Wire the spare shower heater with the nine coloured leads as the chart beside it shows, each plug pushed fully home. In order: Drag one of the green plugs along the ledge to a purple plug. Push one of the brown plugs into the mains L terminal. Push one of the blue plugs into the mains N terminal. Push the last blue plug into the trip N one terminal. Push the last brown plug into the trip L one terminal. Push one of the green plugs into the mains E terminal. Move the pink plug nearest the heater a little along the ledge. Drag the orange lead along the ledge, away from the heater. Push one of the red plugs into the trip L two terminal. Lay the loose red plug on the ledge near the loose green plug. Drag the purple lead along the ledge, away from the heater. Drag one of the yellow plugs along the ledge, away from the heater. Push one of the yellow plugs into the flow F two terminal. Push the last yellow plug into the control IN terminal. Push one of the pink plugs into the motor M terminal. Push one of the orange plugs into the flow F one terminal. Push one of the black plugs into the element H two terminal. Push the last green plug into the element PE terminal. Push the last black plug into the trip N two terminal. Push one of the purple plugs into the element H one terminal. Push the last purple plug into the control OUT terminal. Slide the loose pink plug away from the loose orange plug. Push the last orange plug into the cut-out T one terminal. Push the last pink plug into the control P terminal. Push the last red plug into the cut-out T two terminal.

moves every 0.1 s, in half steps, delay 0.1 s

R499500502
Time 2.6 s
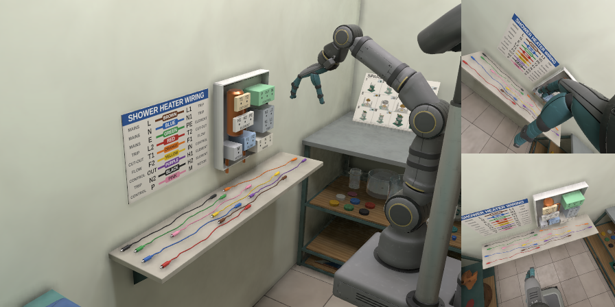C522 R559588588500600500423500563081t513490603i518589604m503590605e628586529

Rm500499500
Ri498500500m500484499
Ri496500500m500463488
Ri496500500m501452468
Ri497500500m502463463
Rm502483472
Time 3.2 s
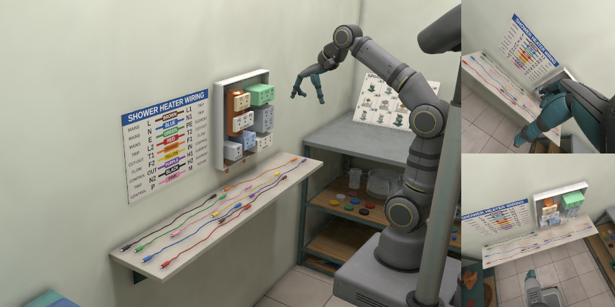C522 R559588588500600500423500563063t513490603i514589604m504541578e628586529

hold
Rm500498494
Rm500500496
B502497500
B508491500
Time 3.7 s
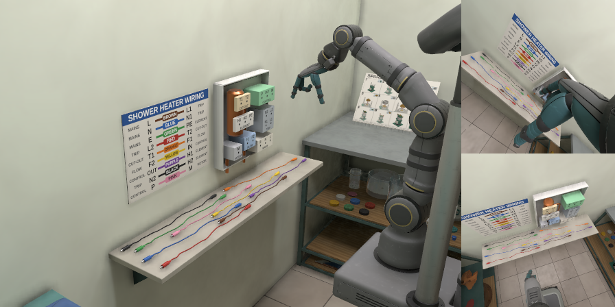C522 R559588588500600500423500563061t513489603i513589604m505537563e628586530

Rm500500499 B516482500
B524473500
B531465500
B536458500
B540453500
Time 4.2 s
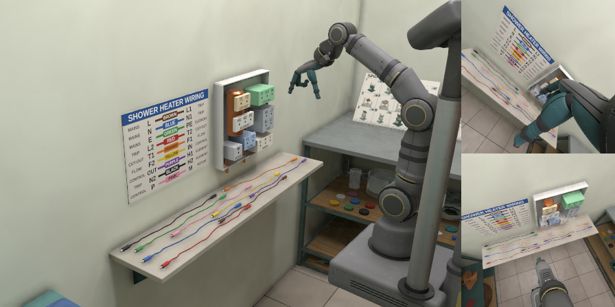C522 R559588608500600500423500563061t513489603i513589604m505537562e628586550

B543450500
B544450500
B543450500
B541453500
B538457500
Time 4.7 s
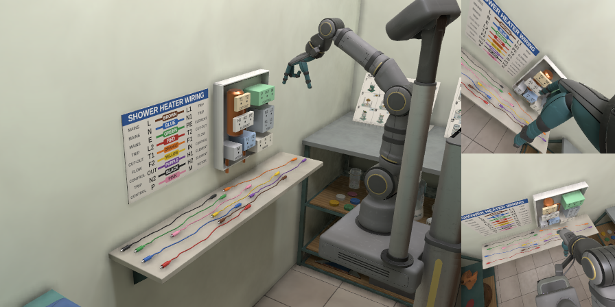C522 R558588643500600500423500563061t513489603i513589604m505537562e627586584

B532463500
B525471500
B518480500
B510489500
hold
